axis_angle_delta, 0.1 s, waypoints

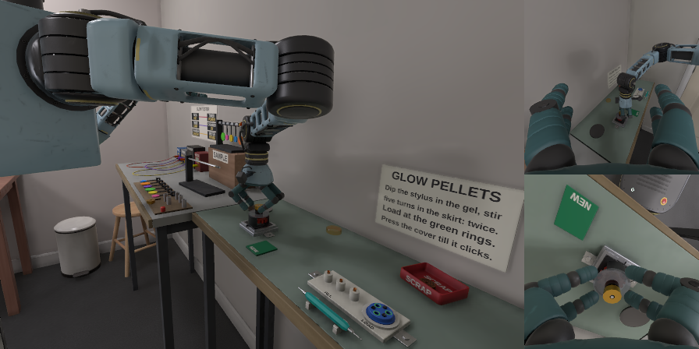R 447 -185 56, 0 0 -100, -29 96 0, 30, tips 19 -23 109, 19 23 109, -19 23 109, -19 -24 109. L 442 93 381, 25 -96 -13, -97 -25 -4, 112, tips 19 66 131, 19 -66 131, -19 -66 131, -19 66 131. Base. Camera -57 -646 316, 73 64 -22, 66 -75 2

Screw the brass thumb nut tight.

right position: 0.6 -0.9 -0.1; rotation: 0.00 0.00 1.00 33.8; gripper: 2.9; thumb: 0.0 0.0 0.0; index: 0.0 0.0 0.0; middle: 0.0 -0.1 0.0; ring: 0.0 0.0 0.0
left position: 0.1 0.0 0.0
base: 0.0 0.0 0.0
